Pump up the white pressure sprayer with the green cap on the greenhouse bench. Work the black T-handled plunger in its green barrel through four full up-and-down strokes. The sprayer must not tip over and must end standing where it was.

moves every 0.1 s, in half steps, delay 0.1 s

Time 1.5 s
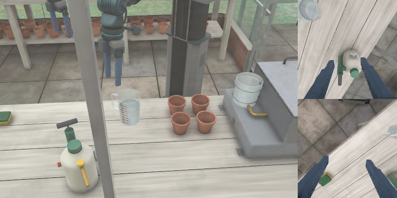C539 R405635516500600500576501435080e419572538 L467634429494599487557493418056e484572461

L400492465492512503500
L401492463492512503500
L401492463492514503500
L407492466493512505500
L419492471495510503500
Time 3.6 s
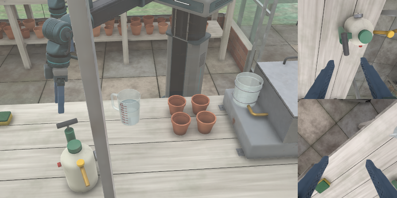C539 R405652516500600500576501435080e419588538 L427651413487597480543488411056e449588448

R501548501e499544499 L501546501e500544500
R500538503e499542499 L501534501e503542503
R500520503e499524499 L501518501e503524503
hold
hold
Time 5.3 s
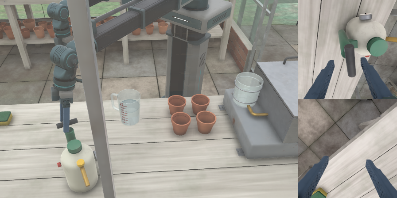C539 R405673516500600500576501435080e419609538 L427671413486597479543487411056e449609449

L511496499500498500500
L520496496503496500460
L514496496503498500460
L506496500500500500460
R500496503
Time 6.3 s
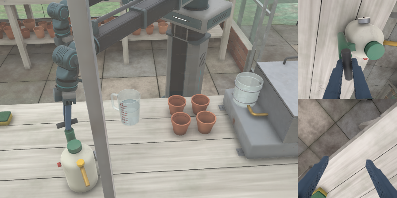C539 R405672516500600500576501435080e419609538 L430671413487597480544488411017e451609447

hold
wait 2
R501492501 L500492503
R501482501e499486499 L500480503e499486499
R500466503e499470499 L500464503e499470499
R502450504e499460499 L500448503e500460500
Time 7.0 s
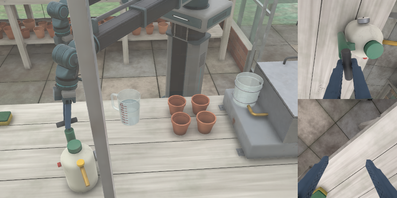C539 R405670516500600500576501435080e419608538 L430669413487597480544488411017e451608447

R502440504e499456499 L500438503e502456504
R500438503e499456499 L501436501e502456504
R500440503e499456499 L501438501e501456501
R501440501e499456499 L501440501e501456501
R501440501e499456499 L500438503500500500500e501456501
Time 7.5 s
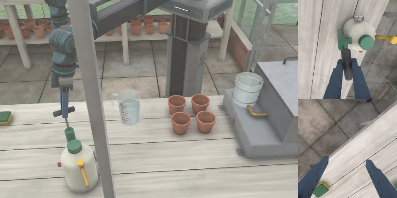C539 R405658517500600500576501435080e419596538 L430656413487597480544487411017e451596448

R501442501e499456499 L500442503e500456500
R500452503e499456499 L500452503e495456493
R500470503e499474499 L500468503e495474493
hold
L501498501503500500500
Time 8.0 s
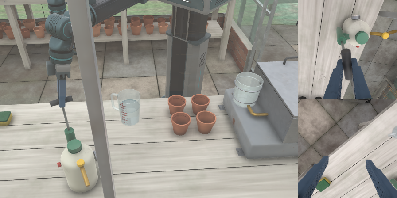C539 R405648517500600500576501435080e419585538 L430646413486597479544487411017e451585448

hold
hold
hold
R501500501 L500500503
R501512501e499516499 L500512503e496516496
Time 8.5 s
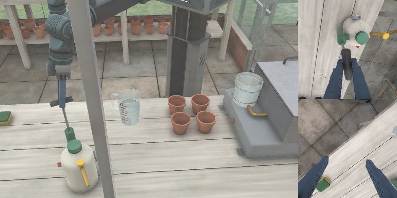C539 R405648516500600500576501435080e419585538 L430646413487597479544487411017e451585448

R500530503e499532499 L500528503e497532495
R500544503e499542499 L500544503e495542493
R500554503e499544499 L500552503e494544489
R501554501e499544499 L501554501e494544489
R501552501e499544499 L501552501e494544492
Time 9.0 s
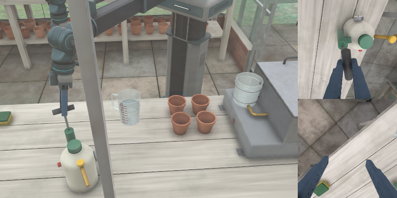C539 R405658517500600500576501435080e419594538 L430656413487597480544488411017e451594448

R501552501e499544499 L501550501e495544493
R501552501e499544499 L500550503e496544496
R500550503e499544499 L500548503e497544497
R500540503e499542499 L501538501e500542500
R500522503e499526499 L501520501e500526500
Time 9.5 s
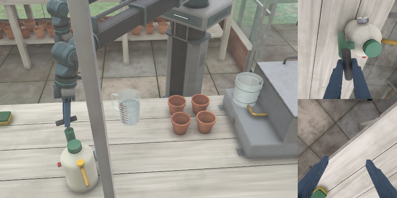C539 R405670517500600500576501435080e419606538 L430669413487597480544488411017e451606447

hold
hold
hold
hold
R501494501 L500492503
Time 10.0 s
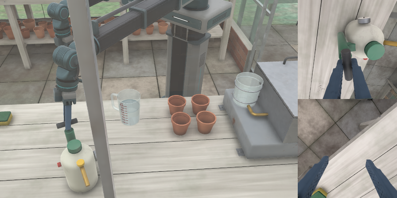C539 R405672517500600500576501435080e419609538 L430671413487597480544488411017e451609447

R501484501e499488499 L500484503e499488499
R501470501e499474499 L500468503e499474499
R500454503e499462499 L501452501e499462499
R500442503e499456499 L501440501e500456503
R500438503e499456499 L501436501e502456504
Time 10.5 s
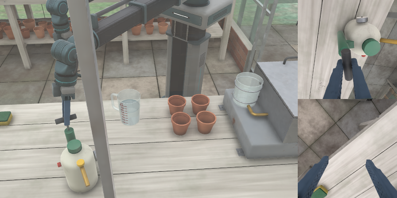C539 R405666516500600500576501435080e419604538 L430664413487597480544488411017e451604448

R501440501e499456499 L501438501e502456504
R501438501e499456499 L500438503e502456504
R501440501e499456499 L500438503500500500500e500456503
R500442503e499456499 L500440503e500456503
R502448504e499456499 L501448501e497456497
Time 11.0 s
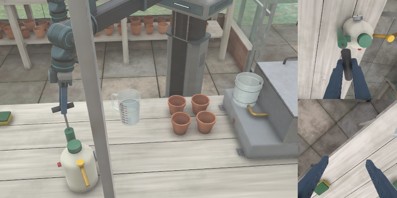C539 R405653516500600500576501435080e419592538 L430652413486597479544487411017e451592448

R502462504e499468499 L501462501e497468495
hold
hold
hold
hold
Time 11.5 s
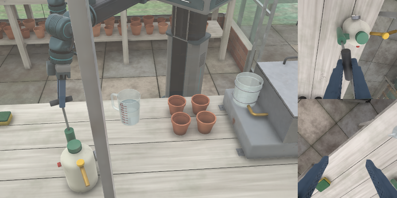C539 R405648517500600500576501435080e419585538 L430646413486597479544487411017e451585448

hold
R501504501e499506499 L500502503e496506496
R501516501e499520499 L500516503e496520496
R500532500e499534499 L500532503e497534495
R499546501e499542499 L501544501e494542492
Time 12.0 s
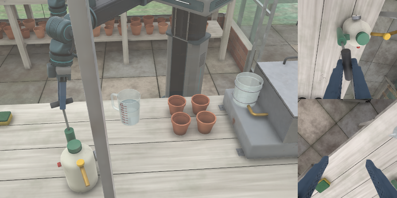C539 R405651516500600500576501435080e419587538 L430649413486597479544487411017e451587448

R500554503e499544499 L501554501e494544489
R500552503e500544500 L501552501e494544489
R501552501e499544499 L501550501e494544492
R501552501e499544499 L500550503e495544493
R501554501e500544500 L500552503e494544492
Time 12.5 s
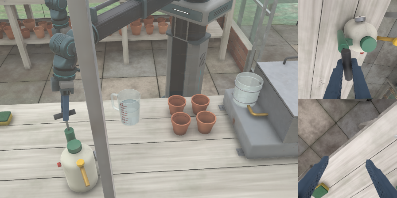C539 R405663516500600500576501435080e419599538 L430662413487597480544488411017e451599447

R501550501e499544499 L501548501e495544493
R501538501e499542499 L501536501e499542499
R500520503e499524499 L501518501e499524499
hold
hold
